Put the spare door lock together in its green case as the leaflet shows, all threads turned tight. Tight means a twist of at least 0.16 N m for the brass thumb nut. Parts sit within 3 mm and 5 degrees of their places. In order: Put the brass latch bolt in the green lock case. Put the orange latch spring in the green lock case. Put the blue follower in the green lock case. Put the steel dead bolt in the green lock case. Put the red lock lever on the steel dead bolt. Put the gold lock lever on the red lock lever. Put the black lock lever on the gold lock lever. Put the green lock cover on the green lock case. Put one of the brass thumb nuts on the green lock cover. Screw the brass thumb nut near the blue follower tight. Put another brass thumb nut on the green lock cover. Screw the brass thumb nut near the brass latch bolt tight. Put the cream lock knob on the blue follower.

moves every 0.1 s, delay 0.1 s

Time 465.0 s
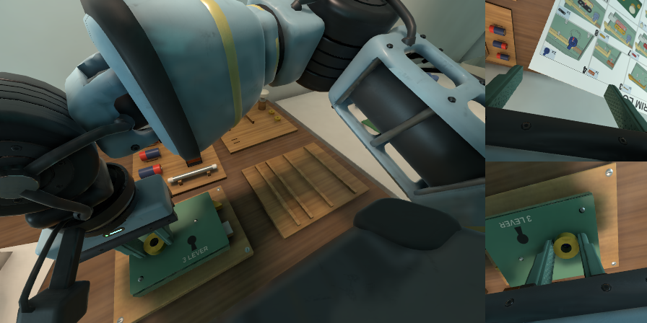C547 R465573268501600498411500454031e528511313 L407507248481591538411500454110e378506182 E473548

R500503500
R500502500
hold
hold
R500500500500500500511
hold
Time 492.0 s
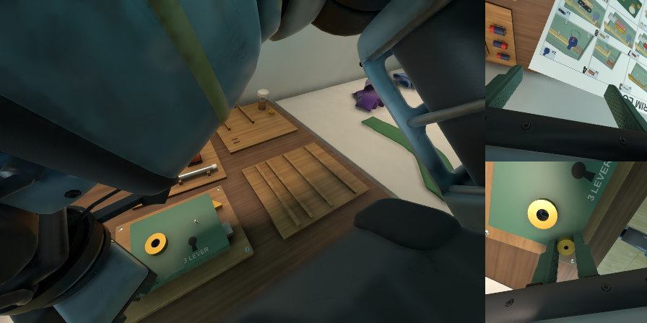C547 R464574257500600500589500454022e523493298 L407507248481591538411500454110e378506182 E473548

R500501500500492500509e499511509
R500500500500482500500e498519514
R500500500500471500500e497527518
R500500500500457500500e496531518
R500500500500446500500
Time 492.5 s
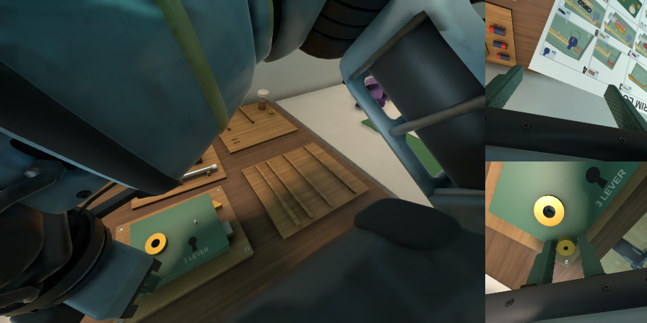C547 R464574257500600500598500478031e522500303 L407507248481591538411500454110e377506182 E473548

R500500500500442500500
R500500500500441500500
R500500500500440499500
R500500500500441499500
R499500500500441500500
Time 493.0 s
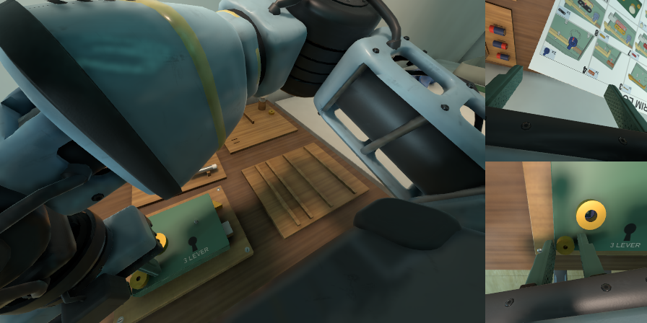C547 R464574257500600500568500574031e520512308 L407507248481591538411500454110e377506182 E473548

R500500500500441500500e498512503
R500500500500443500500
R500500500500445499500e499504501
R500500500500444499500
R500500500500442500500
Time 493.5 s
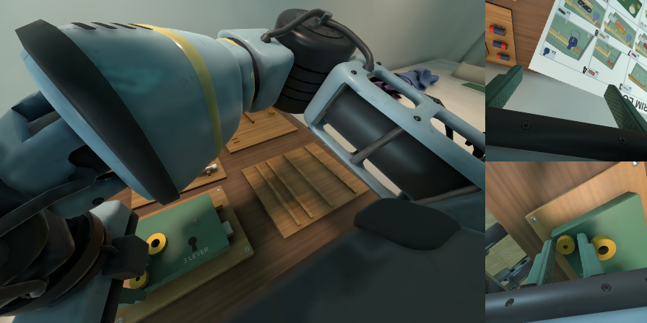C547 R464574256501600500469500595031e519518310 L407507248481591538411500454110e377506182 E473548

R500501500500441500500
R500500501500440500500e499510502
R500500500500440499500
R500500500500441499500
R500500500500441500500
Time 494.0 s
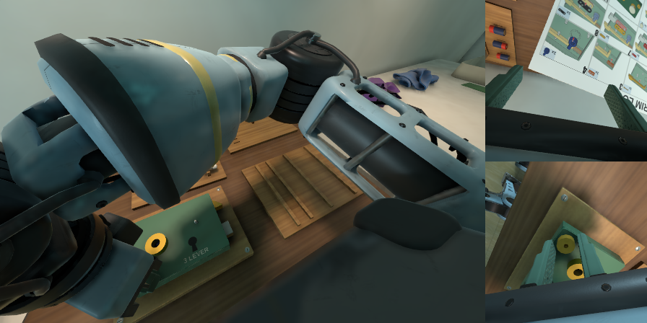C547 R464574257500600500401500517031e518524311 L407507248481591538411500454110e377506182 E473548

R500500500500440500500
R500500500500440499500
R500500500500440499500e498508500
R500501500500441500500
R500500500500441500500
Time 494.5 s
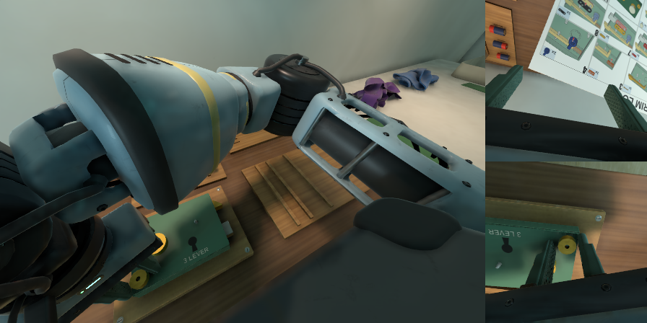C547 R464574257500600500440500420031e517530311 L407507248481591538411500454110e378506182 E473548

R500500500500441500500
R500500500500441499500e498505499
R500500500500451500500e502492500
R500500500500464500500e503486500
R500500500501479500500
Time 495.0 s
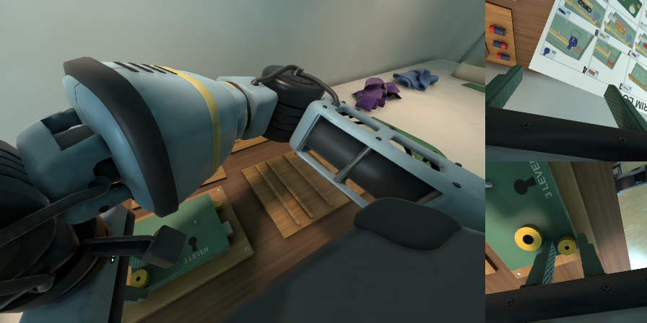C547 R464574257500600499538499408031e517532311 L407508248481591538411500454110e377506182 E473548

hold
R500500500500499500500
R500500500
R500500500500500500469
R500500500500502500500
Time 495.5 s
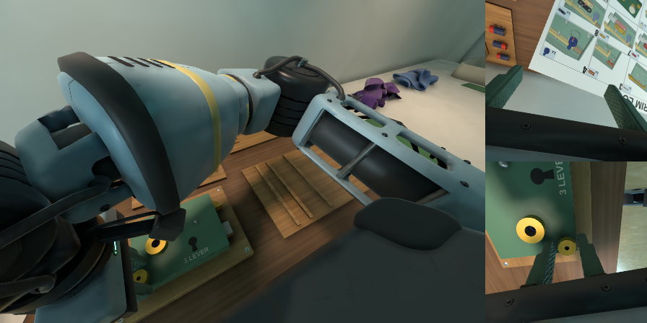C547 R464574257500600500555500416030e517530311 L407508248481591538411500454110e377506182 E473548

R500500500500506500500
R500500500500516500500
R500500500500526500500
R499500501500540500500
R499500501500552501500
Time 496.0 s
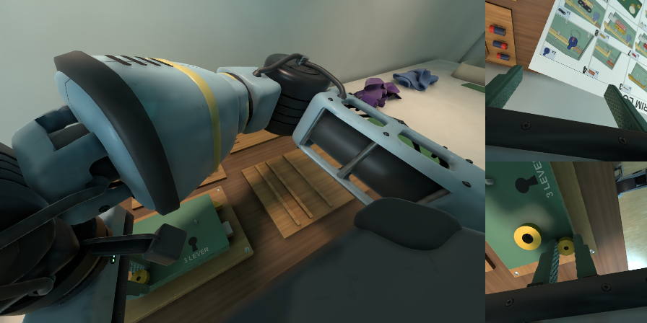C547 R464574256500600500528500404020e517530311 L407508248481591538411500454110e377506182 E473548

R499500501500558501500e504489501
R499500501500559501500
R499500501500560501500
R499500501500560501500
R499500502500560501500e504486499
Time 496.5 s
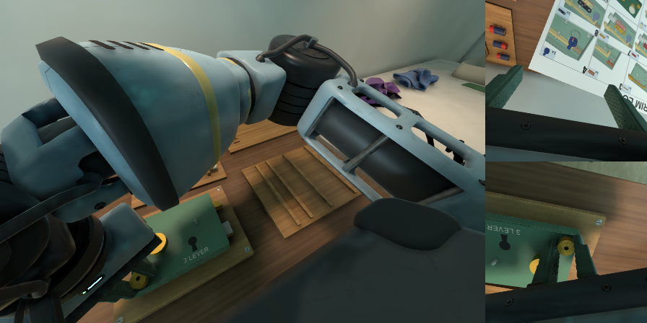C547 R464574256500600500430500429020e518524311 L407507248481591538411500454110e377506183 E473548

R500500502500559501500
R500500502500559501500
R500500502500560501500
R500500502500560501500e504484497
R500500502501560501500
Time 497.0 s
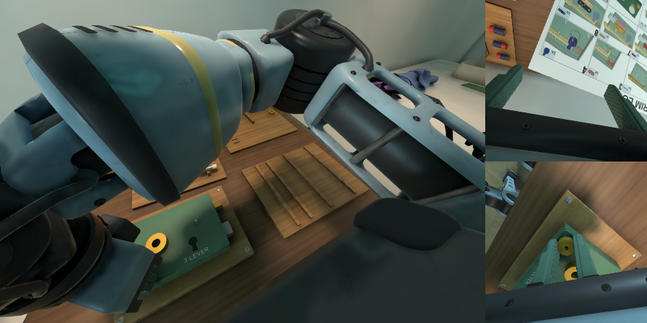C547 R464574256500600499405500530020e519519310 L407508248481591538411500454110e377506182 E473548

R501500502501560501500
R501500502501560501500
R501500502500560500500e503483494
R501500501500559500500
R501500501500559500500
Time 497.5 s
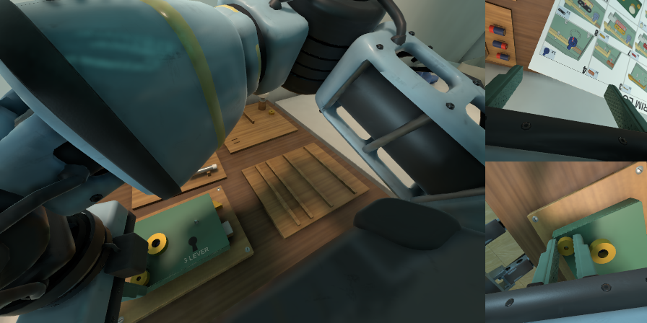C547 R463574256500600500483500599020e521510308 L407507248481591538411500454110e377506182 E473548

R501500501500560500500e503480491
R501500500500560500500
R501500500500560500500
R501500500500559500500
R501501500500559500500e503478486
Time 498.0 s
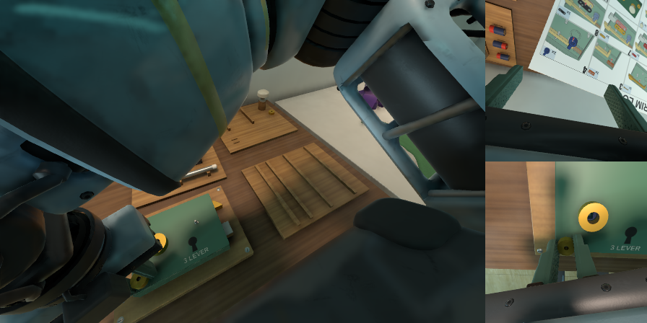C547 R463574257500600500580500560020e522500303 L407507248481591538411500454110e377506182 E473548

R501501499500559501500
R501501499500559501500
R501501499500549500500e501490492
R500500499500536500500e500503502
R500500499500520500500
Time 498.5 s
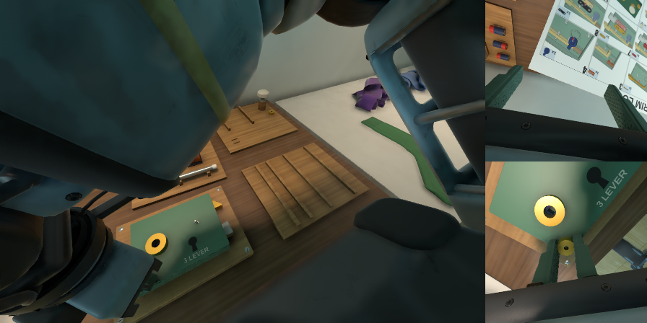C547 R464574257500600500594500466020e524491296 L407508248481591538411500454110e377506182 E473548

R500500499500508500500
hold
hold
R500500499500497500510e499507506
R500500499500492500500e499513511
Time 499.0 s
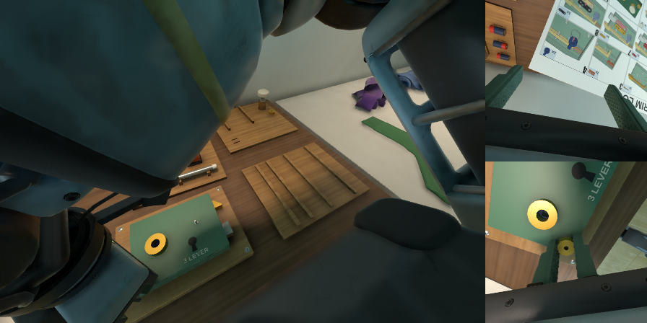C547 R464574257500600500589500455021e524491297 L407507248481591538411500454110e378506182 E473548

R500500500500482500500e498524518
R500501501500471500500e497530520
R500501501500458500500
R500500500500448500500
R500500500500443499500
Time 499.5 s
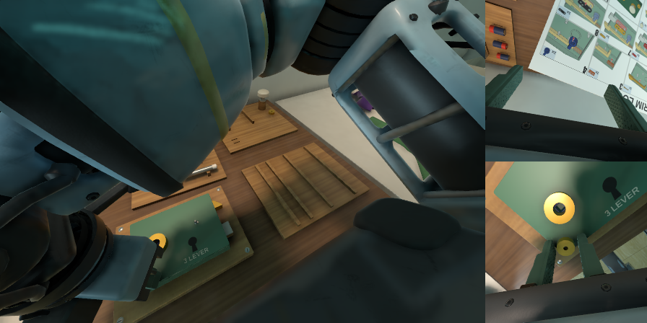C547 R464574257500600500600500505030e522503305 L407507248481591538411500454110e377506182 E473548

R500500500500442499500
R500500500500441500500
R500500501500441500500
R500500501500442499500
R500500500500442499500e496512502
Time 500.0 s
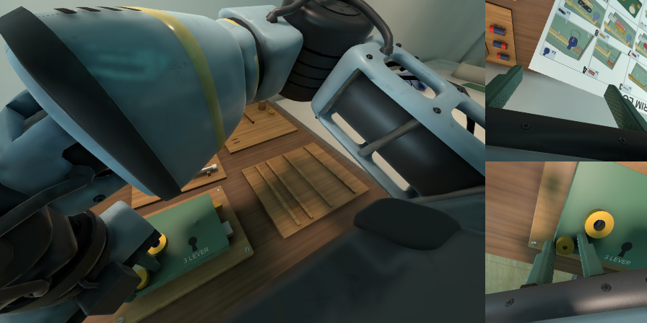C547 R464574257500600500543500590030e520513309 L407507248481591538411500454110e377506182 E473548

R500500500500444500500
R500500500500445500500e498507501
R500501500500445500500e499505501
R500500500500443500500
R500500500500442500500
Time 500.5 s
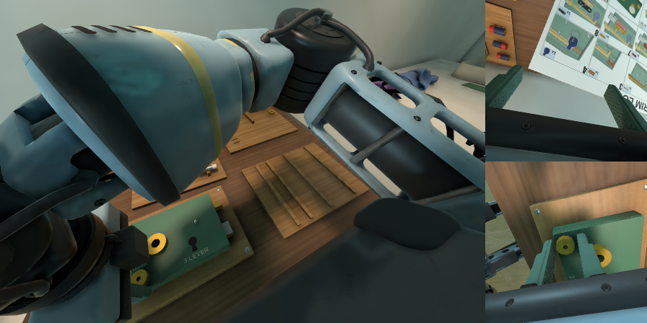C547 R464574257500600500444500583030e519518310 L407507248481591538411500454110e377506182 E473548

R500500500500441499500
R500500500500441499500
R500500500500442499500e498509501
R500501500500442500500
R500500500500441500500
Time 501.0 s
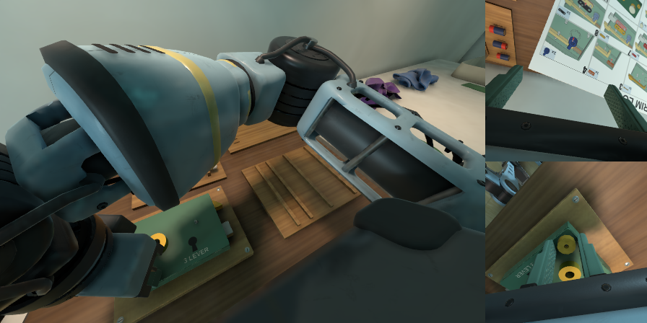C547 R464574257500600500400500490030e518525311 L407507248481591538411500454110e377506182 E473548

R500500500500441500500
R500500500500441499500
R500500500500442499500e498507500
R500500500500443499500
R500500500500452500500
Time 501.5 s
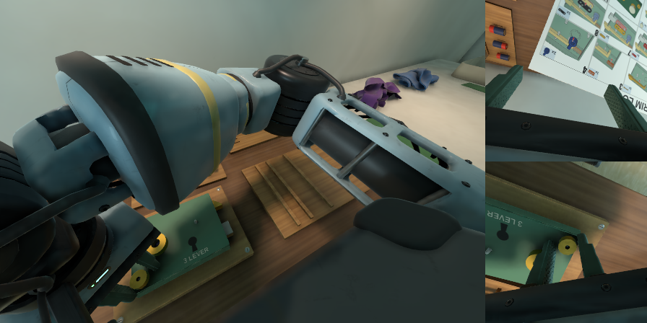C547 R464574257500600500461500408030e517530311 L407507248481591538411500454110e378506182 E473548

R500500500500464500500
R500500500500480500500
R500500500500492500500
hold
hold
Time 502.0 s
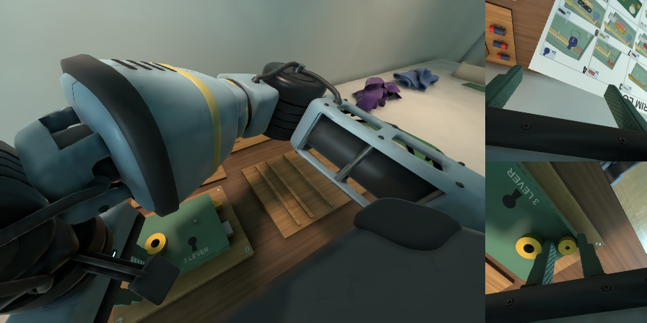C547 R464574257500600500506500400030e517532311 L407507248481591538411500454110e378506183 E473548

R500500500500504500470
R500500500500508500500
R500500500501517500500
R499500501501528500500
R500500501500542500500e502491500
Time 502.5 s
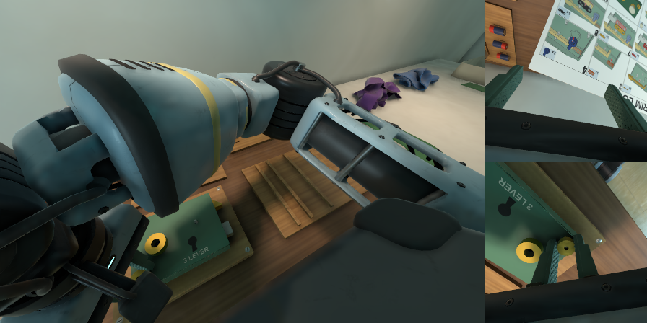C547 R464574256500600500488500401022e517532311 L407507248481591538411500454110e378506183 E473548

R500500501500552500500
R500500501500557500500
R500500502500559500500
R500500502500559500500
R500500502500557500500
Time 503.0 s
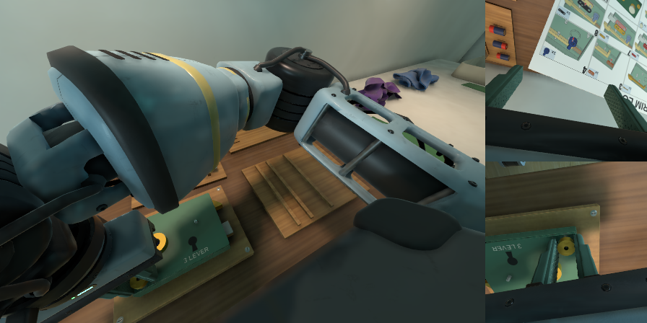C547 R464574256500600499411500454022e517528311 L407507248481591538411500454110e378506183 E473548

R500500502500549500500e503488500
R500500502501539500500
R500500502501529500500
R501500502501523500500
R501500502500520500500
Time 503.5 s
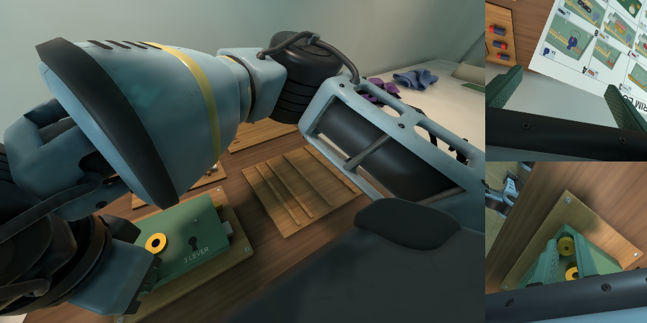C547 R464574256500600499403500526022e518523311 L407507248481591538411500454110e378506183 E473548

R501500502500519500500
R501500502501519500500
R501500502501519500500
R501500502501518500500
R501500502501518500500
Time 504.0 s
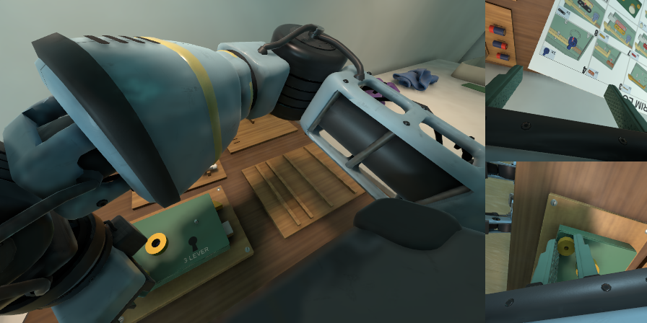C547 R464574256500600499418501557022e519522311 L407507248481591538411500454110e378506183 E473548

R501500502501519500500
R501500502500519500500
R501500502500519500500
R501500502501519500500
R500500500500500500500
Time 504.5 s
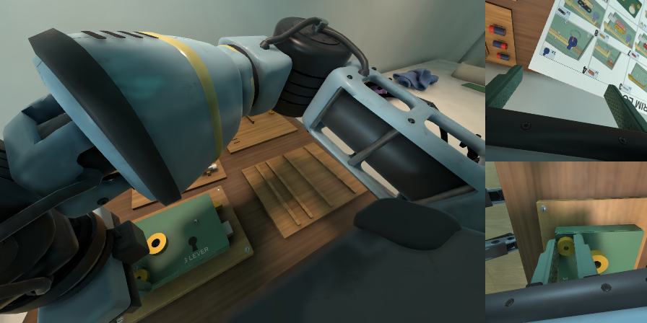C547 R463574256500600499440501580022e519520311 L407507248481591538411500454110e378506183 E473548

hold
hold
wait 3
R500500500500502500500
R500500500500504500500
R500500500500506500500
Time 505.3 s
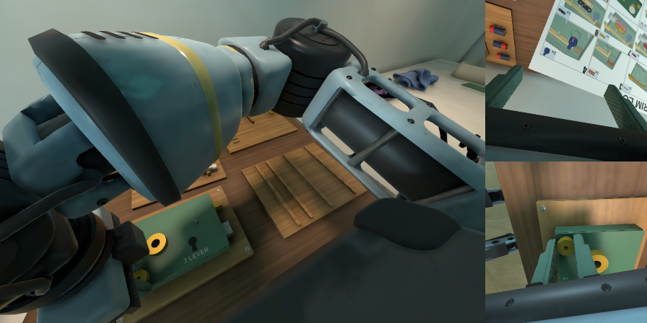C547 R463574256500600499438501579022e519520310 L407507248481591538411500454110e377506182 E473548

R500500500500506500500
R500500500500504500500
hold
hold
R500500500500501500512
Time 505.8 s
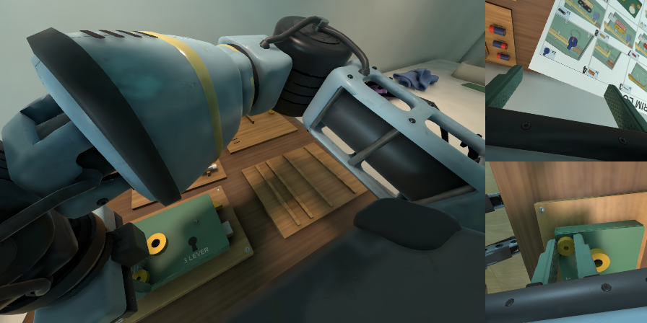C547 R463574256500600499443501582022e519520310 L407507248481591538411500454110e377506182 E473548

hold
hold
R500500500500501500500
R500497500
R500490500
